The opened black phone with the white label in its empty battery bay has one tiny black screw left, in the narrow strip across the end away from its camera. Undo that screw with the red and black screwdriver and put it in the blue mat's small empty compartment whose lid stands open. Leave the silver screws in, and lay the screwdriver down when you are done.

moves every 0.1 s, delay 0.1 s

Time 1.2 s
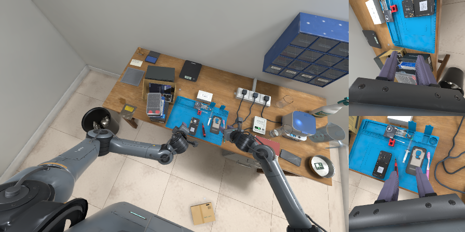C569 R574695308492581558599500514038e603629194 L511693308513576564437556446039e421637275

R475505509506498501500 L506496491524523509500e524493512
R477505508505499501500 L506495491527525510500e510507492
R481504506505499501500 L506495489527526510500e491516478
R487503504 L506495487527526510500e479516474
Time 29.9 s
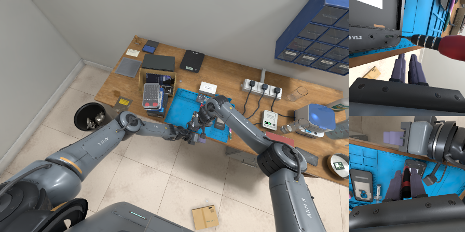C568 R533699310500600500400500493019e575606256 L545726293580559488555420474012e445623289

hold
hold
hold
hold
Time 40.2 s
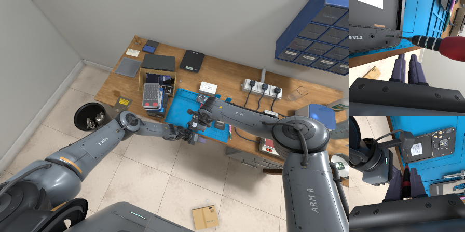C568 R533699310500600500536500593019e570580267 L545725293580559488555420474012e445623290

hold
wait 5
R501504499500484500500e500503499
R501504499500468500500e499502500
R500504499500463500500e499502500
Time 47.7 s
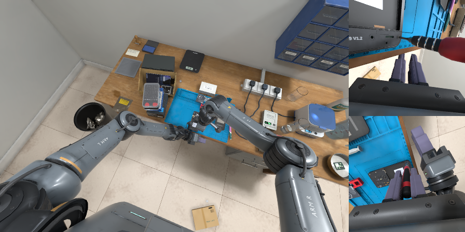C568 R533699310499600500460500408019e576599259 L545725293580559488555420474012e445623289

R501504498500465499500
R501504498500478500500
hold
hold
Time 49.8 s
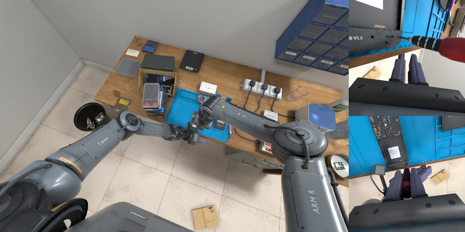C568 R533699310500600500594500465019e573586265 L545725293580559488555420474012e445623289

hold
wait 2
R501504499500484500500
R501504499500468500500
R500504499500463499500
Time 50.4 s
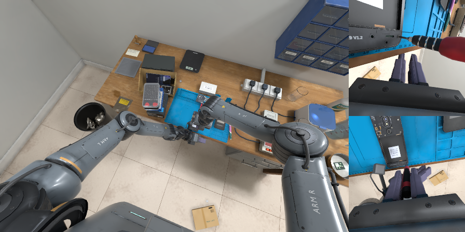C568 R533699310500600500597500474019e573585265 L545725293580559488555420474012e445623289

R500504499500462499500
R500504499500462500500
R500504498500462500500e496497502
R500504498501462500500e500501500
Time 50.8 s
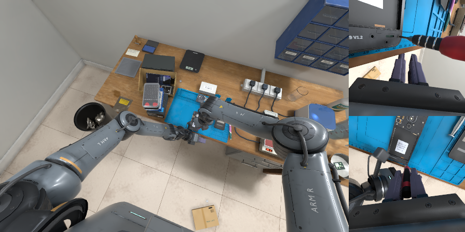C568 R533699310500600500596500530019e570581267 L545725293580559488555420474012e445623289

R500504498501465500500e500502500
R501504499500478500500e499502500
hold
hold
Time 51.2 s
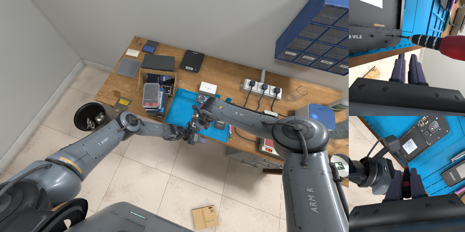C568 R533699310500600500572500570019e570580268 L545726293580559488555420474012e445623289

hold
hold
hold
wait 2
R500504498500484500500e500505500
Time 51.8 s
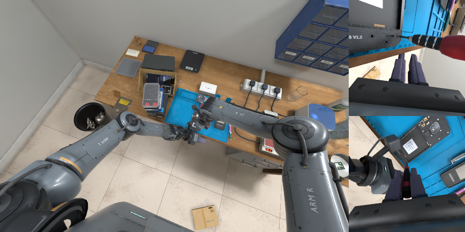C568 R533699310500600500571500570019e570580267 L545726293580559488555420474012e445623289

R500504499500468500500e499503500
R500504498500463500500e499503500
R500504498500462500500e499502500
R500504498500462500500e499501500
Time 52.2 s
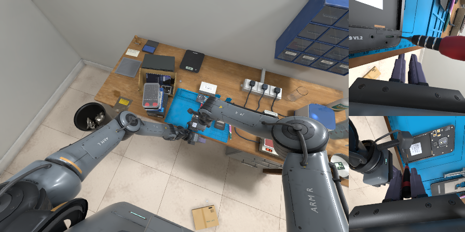C568 R533699310500600500534500594019e570580267 L545725293580559488555420474012e445623289

R500504498500462500500e499503500
R500504498500462500500e499502500
R500504498500462500500e496497502
R500504498500462500500
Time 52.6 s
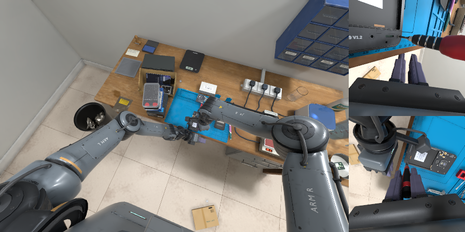C568 R533699310500600500477500597019e570580268 L545725293580559488554420474012e445623289

R500504498500465499500
R500504498500478499500
hold
hold
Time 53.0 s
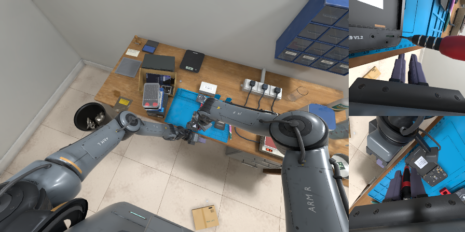C568 R533699310500600500441500581019e567576269 L545725293580559488555420474012e445623289

hold
hold
hold
hold
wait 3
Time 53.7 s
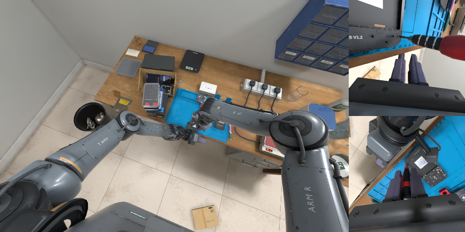C568 R533699310500600500441500581019e567576269 L545725293580559488555420474012e445623289

hold
hold
hold
hold
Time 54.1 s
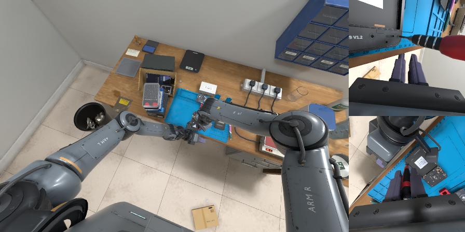C568 R533699310500600500441500581019e567576269 L545725293580559488555420474012e445623289

hold
hold
hold
hold
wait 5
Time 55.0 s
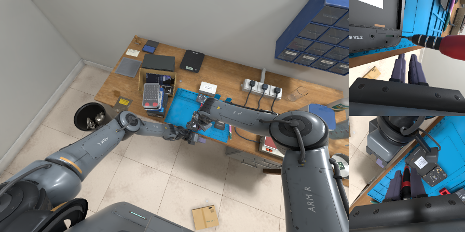C568 R533699310500600500441500581019e567576269 L545725293580559488555420474012e445623289

hold
hold
hold
hold
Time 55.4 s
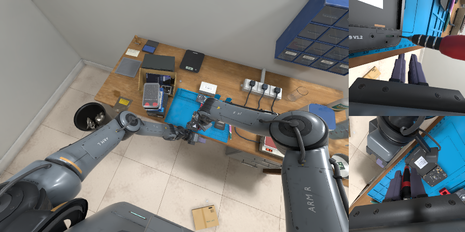C568 R533699310500600500441500581019e567576269 L545725293580559488555420474012e445623289

hold
hold
hold
hold
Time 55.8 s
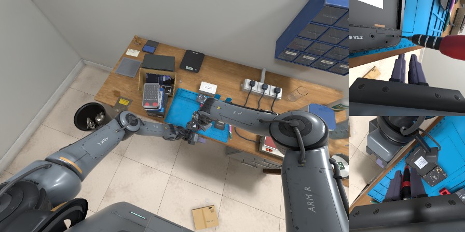C568 R533699310500600500441500581019e567576269 L545725293580559488555420474012e445623289

hold
hold
hold
hold
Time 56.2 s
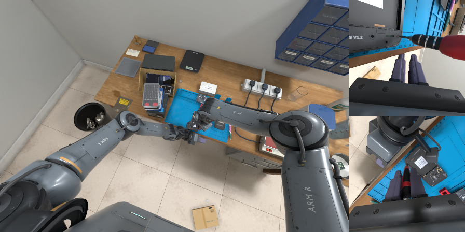C568 R533699310500600500441500581019e567576269 L545725293580559488555420474012e445623289

R500502499
R500500500500502500500
R500499500500512500500
R500498500500525500500
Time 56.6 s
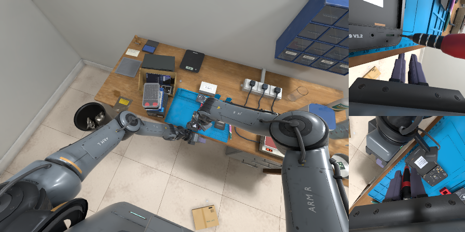C568 R533698310500600500444500583019e567576269 L545725293580559488555420474012e445623290

R500498500500539500500
R500499500500549500500
R500501500500553500500
R501501501500554500500
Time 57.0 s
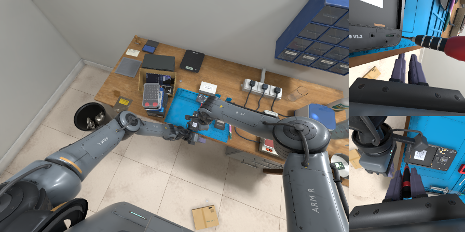C568 R533698310500600500504500600019e570581267 L545725293580559488555420474012e445623290

R500500500500554500500
R500500500500554500500
R500500500500553500500
R501500500500553500500
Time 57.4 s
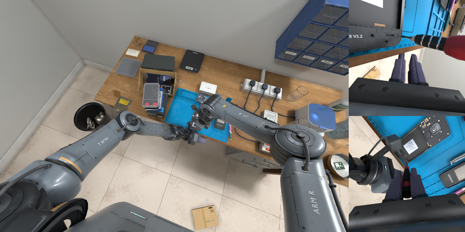C568 R533698310500600500576500565019e574588264 L545725293580559488555420474012e445623290

R501500500500554500500
R500500500500554500500
R500500500500554500500
R500500500500554500500
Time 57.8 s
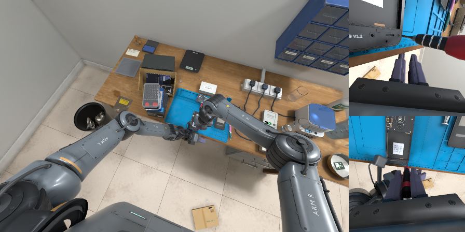C568 R533698310500600500599500488019e575595261 L545725293580559488555420474012e445623290

R500500499500553500500
R500501499500553500500
R499501500500554500500
R500500500500554500500
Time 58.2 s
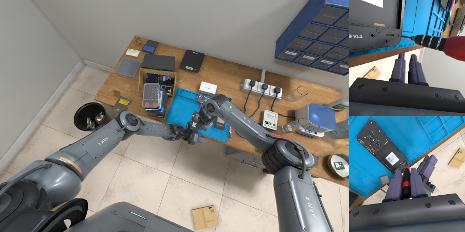C568 R533698310500600500559500419019e576601258 L545725293580559488555420474012e445623290

R500500500500554500500
R500500500500554500500e497507497
R499500500499554500500e498501500
R499500500500554500500e499498502
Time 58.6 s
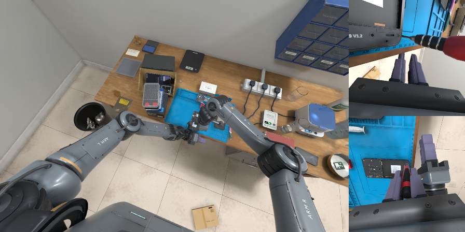C568 R533698310500600500480500402019e575606255 L545725293580559488555420474012e445623289

R500500500500554500500
R500499500500554500500e500499500
R500501500500554500500
R500500501500554500500e500500500
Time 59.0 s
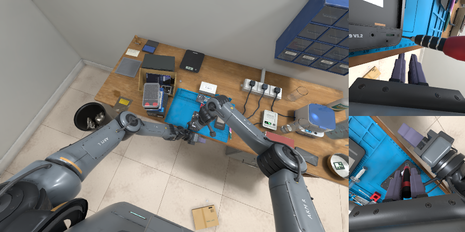C568 R533698310500600500414500449019e575607255 L545726293580559488555420474012e445623289

R500501499500553500500e500500501
R500500500500552500500e500500501
R500501500500545500500
R500501501500534500500
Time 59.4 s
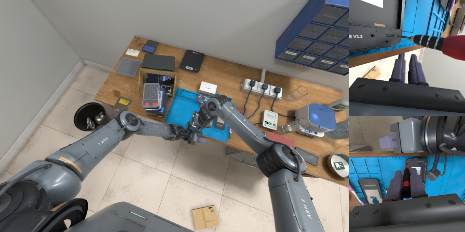C568 R533698310500600500403500525019e575607255 L545725293580559488555420474012e445623290

R499501500500519500500
hold
R500500500500501500500
hold
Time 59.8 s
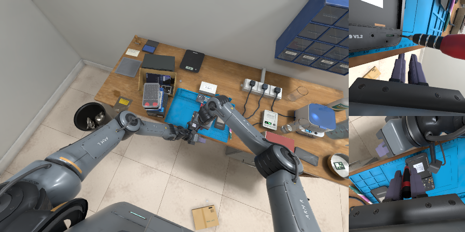C568 R533698310501600500412500548019e574609254 L545725293580559488555420474012e444623290

hold
hold
hold
hold
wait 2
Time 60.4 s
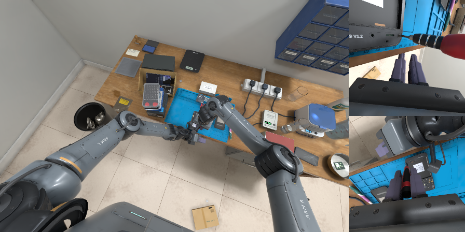C568 R533698310500600500412500548019e574609254 L545725293580559488555420474012e445623290

R500502499
R500504498500497500500
R500504498500484500500
R500504498500470500500
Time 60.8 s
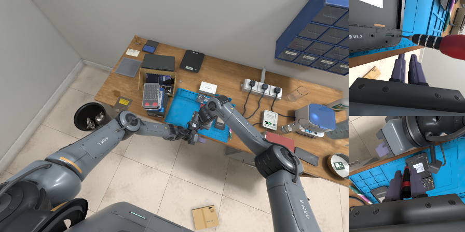C568 R533699310500600500412500547019e574609254 L545725293580559488555420474012e444623290

R500504498500464500500e503491504
R501504498500463500500
R501504498499462500500
R500504498499462500500
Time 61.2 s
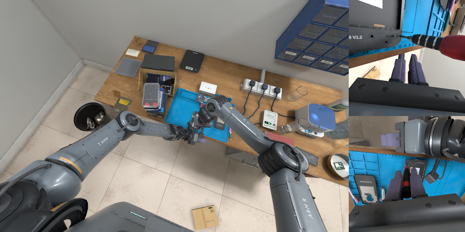C568 R533699310500600500400500499019e575605256 L545725293580559488554420474012e445623289

R500504498500462500500
R500504498500465500500
R500504498500478500500
hold
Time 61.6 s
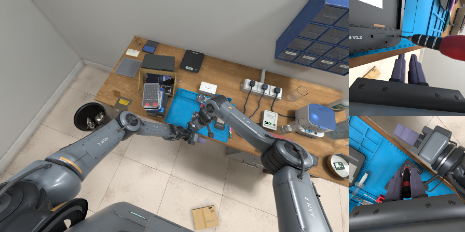C568 R533699310500600500416500446019e576602257 L545725293580559488554420474012e445623289

hold
R500504498500484500500
R501504498500468500500e500491505
R501504498500463500500
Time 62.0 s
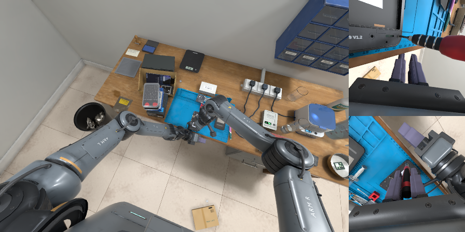C568 R533699310500600500426500433019e576601258 L545725293580559488555420474012e445623289

R501504498500463499500
R500504498500462499500
R501504498500462499500
R501504498499462499500
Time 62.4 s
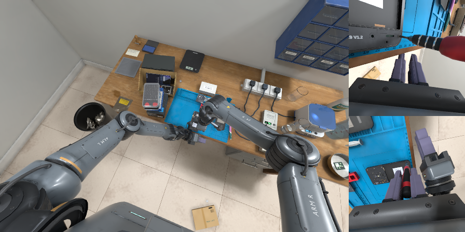C568 R533699310500600501473500404019e576596260 L545725293580559488555420474012e445623289

R501504498499462499500
R501504498500462500500e496489506
R501504498500465500500
R501504498500478499500
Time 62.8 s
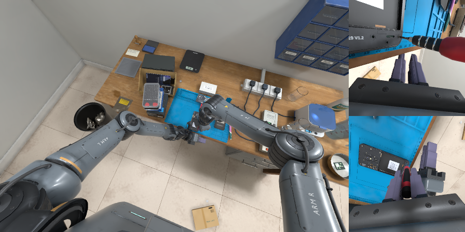C568 R533699310499600500529500404019e575591262 L545725293580559488555420474012e445623289

hold
hold
hold
hold
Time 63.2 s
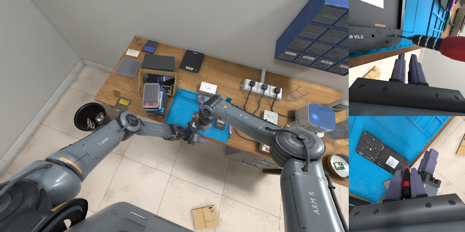C568 R533699310500600500547500412019e575590263 L545726293580559488555420474012e445623289

hold
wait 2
R501504498500484500500
R501504498500468500500
R501504498500463499500
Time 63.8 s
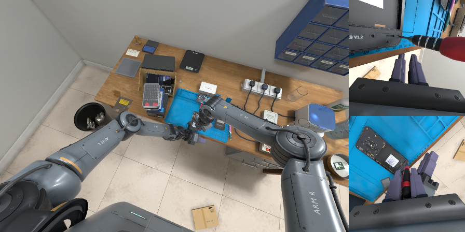C568 R533699310499600500561501421019e575589263 L545726293580559488555420474012e445623289

R500504499500462499500
R501504499500462499500
R501504499500462499500
R501504499500462499500e491488506
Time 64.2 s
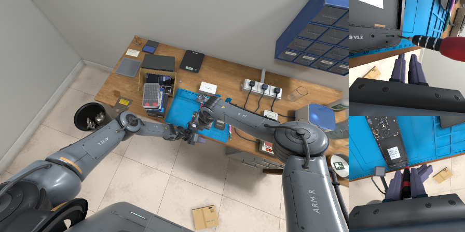C568 R533699310499600500594501466019e573585265 L545726293580559488555420474012e445623289

R501504499500463499500e492490505
R501504499500463499500e496498502
R501504498500462499500e500502499
R501504498500462500500e499501500
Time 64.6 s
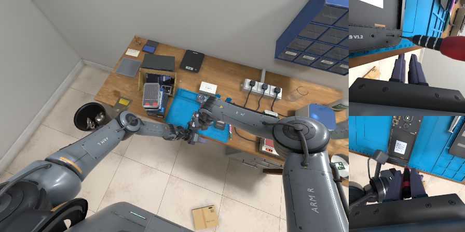C568 R533699310500600500598500522019e570580267 L545725293580559488555420474012e445623289

R501504499500465500500e497499501
R500504499500478499500e498503500
R500504499500492499500e498503500
hold
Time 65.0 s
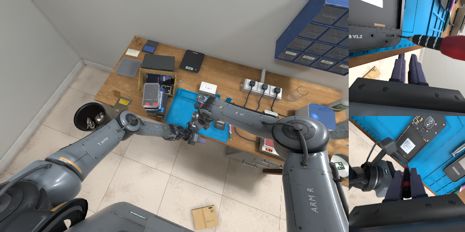C568 R533699310500600500581500559019e570580268 L545725293580559488555420474012e445623289

hold
R501504498
hold
hold
hold
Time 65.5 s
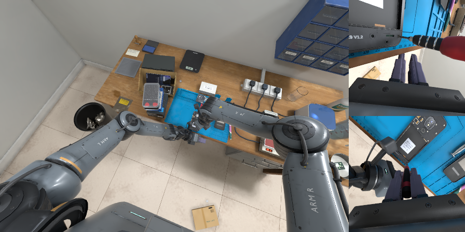C568 R533699310500600500581500559019e570580268 L545725293580559488555420474012e445623289

hold
hold
R501504499500484500500e500503499
R500504499500468500500e499503500
R500504499500463500500e499504500
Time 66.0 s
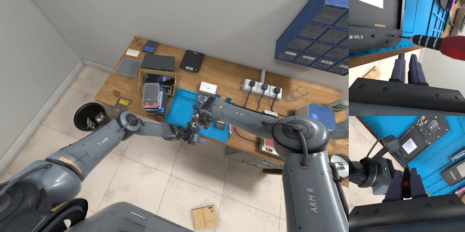C568 R533699310500600500570500572019e570580267 L545725293580559488555420474012e445623289

R500504499500463500500e499502500
R500504499500463500500e499503500
R500504498501462500500e500502500
R500504498501462500500e500502500
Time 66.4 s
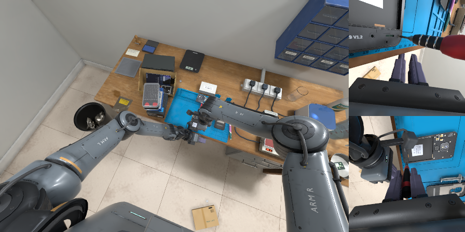C568 R533699310500600500521501598019e570580268 L545725293580559488555420474012e444623290

R500504499500462500500
R500504499500462500500
R500504499500465500500
R500504498500478499500
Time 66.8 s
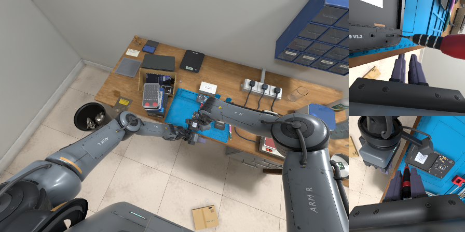C568 R533699310499600500465500594019e568578268 L545725293580559488555420474012e445623289

hold
hold
hold
R500504499
hold
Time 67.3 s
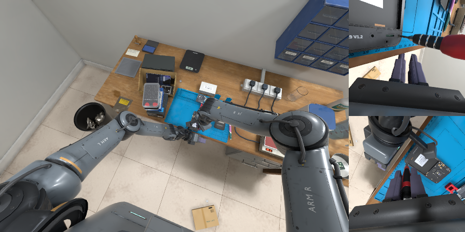C568 R533699310500600500454500589019e567576269 L545725293580559488555420474012e445623289

hold
R500502499
R500500500500502500500
R500499500500513500500
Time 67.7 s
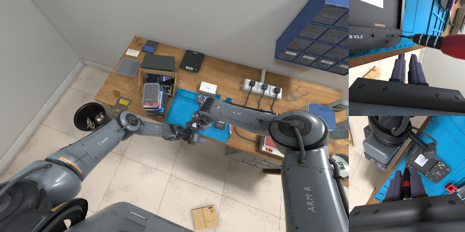C568 R533699310500600500454500589019e567576269 L545725293580559488555420474012e445623289

R500498500500526500500
R500498500500541500500
R500499500500551500500
R500500500500555500500
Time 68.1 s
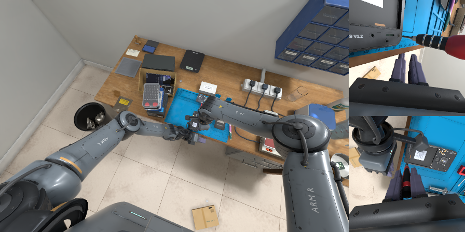C568 R533698310500600500501500600019e569579268 L545725293580559488555420474012e445623290

R500501500500556500500
R500501500500557500500
R501500500500557500500
R500500500500556500500
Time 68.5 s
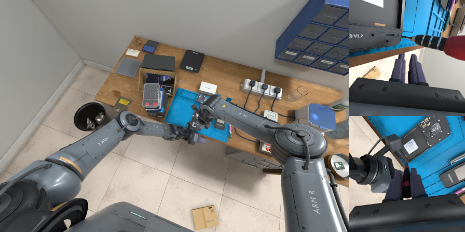C568 R533698310500600500577500564019e573587265 L545725293580559488555420474012e445623289

R500500500500556500500
R500500500500556499500
R501500500500556499500
R500500500500557500500
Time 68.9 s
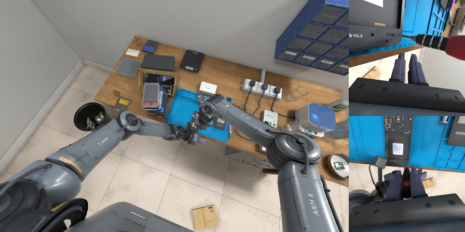C568 R533698310500600500599500484019e575594261 L545725293580559488555420474012e445623289

R500501499500557500500
R500501499500556500500
R500500500500556500500
R500500500500557500500e499510495
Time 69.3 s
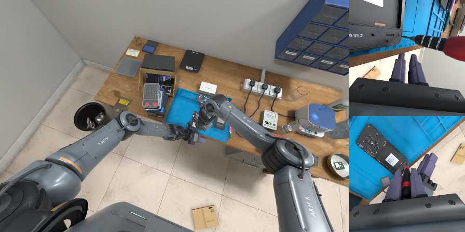C568 R533698310500600500551500414019e576601258 L545725293580559488555420474012e445623289

R500500500500556500500
R500500500500556500500
R500500500500557500500e499505498
R499500500500556500500e500498501
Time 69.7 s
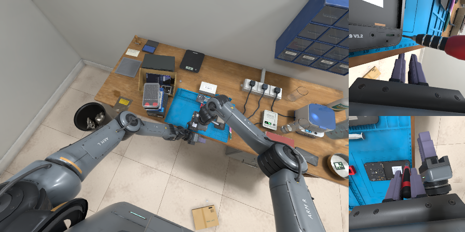C568 R533698310500600500468500405019e575606255 L545725293580559488555420474012e445623289

R499499501500556500500e500500500
R500500500500557500500e500500500
R500501499500557500500e500501499
R500500501500556500500e499501499
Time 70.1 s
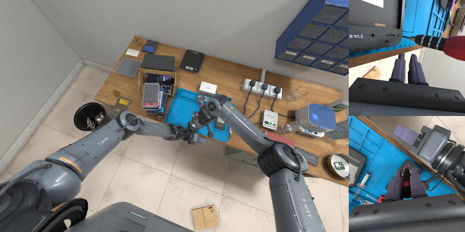C568 R533698310500600500407500463019e575606255 L545725293580559488555420474012e445623290

R500501501500555500500
R499501500500547500500
R499501499500536500500
R500500500500520500500
